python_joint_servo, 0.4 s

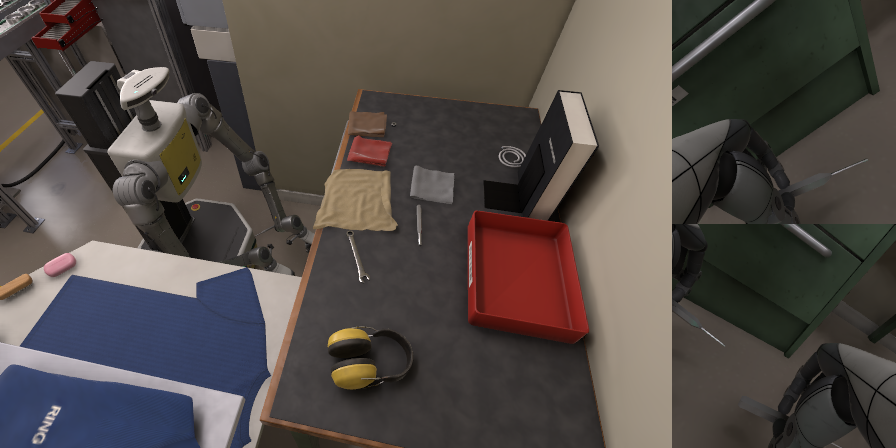R joints 14 16 -66 67 -22 -52 96, 497 -95 144, 0 3 -100, 98 -19 0, 0, tips 17 37 122, 20 60 123, 7 48 69, -11 46 62. L joints 29 15 -78 49 -11 -35 96, 589 99 135, 0 -2 -100, -100 0 0, 0, tips 18 -40 122, 20 -61 124, 7 -48 69, -11 -47 60. Torso joints 378. Base. Camera 924 -1001 1820, -12 61 -78, 98 18 -1
right.servo_j([0.250, 0.282, -1.156, 1.162, -0.386, -0.902, 1.673])
right.gripper.move(0.000)
right.move_thumb(0.017, 0.037, 0.122)
right.move_index(0.020, 0.060, 0.123)
right.move_middle(0.007, 0.048, 0.069)
right.move_ring(-0.011, 0.046, 0.062)
left.servo_j([0.512, 0.267, -1.365, 0.859, -0.188, -0.618, 1.677])
left.gripper.move(0.000)
left.move_thumb(0.018, -0.040, 0.122)
left.move_index(0.020, -0.061, 0.124)
left.move_middle(0.007, -0.048, 0.069)
left.move_ring(-0.011, -0.047, 0.060)
torso.move(0.378)
base.move(0.000, 0.000, 0.000)

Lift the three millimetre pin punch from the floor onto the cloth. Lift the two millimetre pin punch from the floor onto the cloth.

right.servo_j([0.251, 0.284, -1.156, 1.163, -0.385, -0.902, 1.673])
right.move_thumb(0.017, 0.041, 0.121)
right.move_index(0.020, 0.055, 0.121)
right.move_middle(0.007, 0.048, 0.070)
left.servo_j([0.513, 0.268, -1.366, 0.862, -0.186, -0.620, 1.677])
left.move_thumb(0.016, -0.045, 0.120)
left.move_index(0.020, -0.057, 0.122)
left.move_middle(0.007, -0.048, 0.068)
left.move_ring(-0.011, -0.047, 0.061)
torso.move(0.380)
